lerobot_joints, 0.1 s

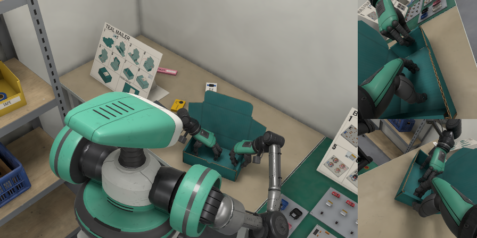R joints 34 41 -21 94 81 -88 -60, 475 -211 56, -1 0 -100, 10 99 0, 12, tips 15 35 122, 23 61 124, 6 64 124, -10 43 57, -22 41 52. L joints 53 19 -59 85 65 -64 -29, 491 -57 17, 1 0 -100, -22 98 0, 68, tips 15 -6 124, 24 -89 125, 6 -89 125, -10 -41 65, -21 -39 59. Torso joints 253. Base. Camera -517 -415 1269, 64 31 -70, 44 -90 0
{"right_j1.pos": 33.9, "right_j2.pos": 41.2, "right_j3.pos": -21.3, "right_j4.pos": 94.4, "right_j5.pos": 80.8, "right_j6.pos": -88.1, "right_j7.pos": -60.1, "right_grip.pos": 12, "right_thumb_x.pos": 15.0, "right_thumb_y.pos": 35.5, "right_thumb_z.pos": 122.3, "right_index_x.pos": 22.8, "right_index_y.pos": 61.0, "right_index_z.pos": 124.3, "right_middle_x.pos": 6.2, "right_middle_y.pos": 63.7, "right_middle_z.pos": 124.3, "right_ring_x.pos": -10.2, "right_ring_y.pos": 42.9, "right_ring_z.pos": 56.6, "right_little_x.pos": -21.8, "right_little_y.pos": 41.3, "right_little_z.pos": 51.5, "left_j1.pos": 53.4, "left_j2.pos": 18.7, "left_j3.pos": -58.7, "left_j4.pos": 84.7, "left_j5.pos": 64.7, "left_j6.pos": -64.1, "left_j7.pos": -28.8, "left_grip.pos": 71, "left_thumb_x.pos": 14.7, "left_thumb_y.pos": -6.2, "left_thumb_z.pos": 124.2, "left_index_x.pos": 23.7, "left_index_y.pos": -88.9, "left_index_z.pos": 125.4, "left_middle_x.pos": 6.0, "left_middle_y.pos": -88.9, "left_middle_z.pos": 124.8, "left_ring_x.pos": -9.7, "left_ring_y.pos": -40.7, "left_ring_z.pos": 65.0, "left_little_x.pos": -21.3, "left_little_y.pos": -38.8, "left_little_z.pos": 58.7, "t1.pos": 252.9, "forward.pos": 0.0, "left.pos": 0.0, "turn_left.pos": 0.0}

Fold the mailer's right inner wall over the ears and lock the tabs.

{"right_j1.pos": 33.7, "right_j2.pos": 41.0, "right_j3.pos": -21.7, "right_j4.pos": 92.9, "right_j5.pos": 80.2, "right_j6.pos": -87.8, "right_j7.pos": -61.2, "right_grip.pos": 0, "right_thumb_x.pos": 16.0, "right_thumb_y.pos": 42.5, "right_thumb_z.pos": 120.3, "right_index_x.pos": 21.8, "right_index_y.pos": 53.0, "right_index_z.pos": 122.3, "right_middle_x.pos": 6.2, "right_middle_y.pos": 57.7, "right_middle_z.pos": 122.3, "right_ring_x.pos": -10.3, "right_ring_y.pos": 42.8, "right_ring_z.pos": 55.8, "right_little_x.pos": -21.8, "right_little_y.pos": 42.3, "right_little_z.pos": 50.5, "left_j1.pos": 53.5, "left_j2.pos": 18.4, "left_j3.pos": -58.7, "left_j4.pos": 84.2, "left_j5.pos": 64.8, "left_j6.pos": -64.0, "left_j7.pos": -29.0, "left_grip.pos": 71, "left_thumb_x.pos": 15.1, "left_thumb_y.pos": -5.5, "left_thumb_z.pos": 123.9, "left_index_x.pos": 23.7, "left_index_y.pos": -88.5, "left_index_z.pos": 125.4, "left_middle_x.pos": 6.0, "left_middle_y.pos": -88.1, "left_middle_z.pos": 124.9, "left_ring_x.pos": -9.9, "left_ring_y.pos": -40.8, "left_ring_z.pos": 64.2, "left_little_x.pos": -21.0, "left_little_y.pos": -38.7, "left_little_z.pos": 58.8, "t1.pos": 252.5, "forward.pos": -0.1, "left.pos": 0.0, "turn_left.pos": 0.0}
